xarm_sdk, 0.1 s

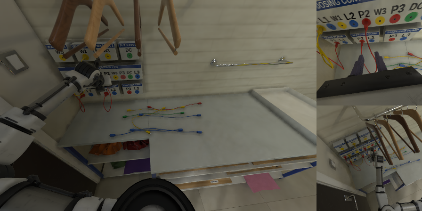R 822 248 272, 69 13 -71, 18 -98 0, 32. Base. Camera 253 -9 607, 74 -8 -67, -11 -99 0
arm.set_servo_cartesian([821.8, 247.9, 271.8, 179.9, -44.9, 10.6])
arm.set_gripper_position(248)
base.move(0.0, 0.0, 0.0)

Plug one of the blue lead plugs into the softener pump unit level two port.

arm.set_servo_cartesian([786.6, 219.7, 238.0, 180.1, -43.3, 24.5])
